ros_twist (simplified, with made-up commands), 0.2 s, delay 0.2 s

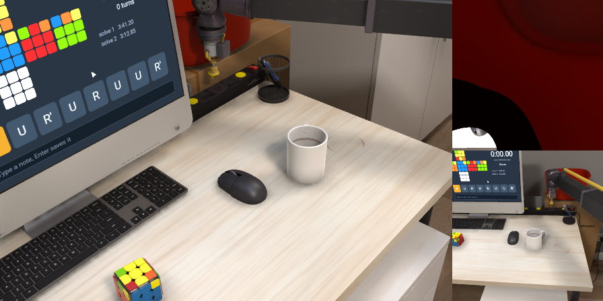R 908 397 79, 0 0 -100, 22 -98 0, 0. Camera 51 1211 698, 58 -57 -59, -72 -69 -5

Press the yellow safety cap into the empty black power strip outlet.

twist: {linear: {x: -0.009, y: -0.001, z: -0.022}, angular: {x: 0.00, y: 0.00, z: 0.00}}
gripper: {position: 0.000}
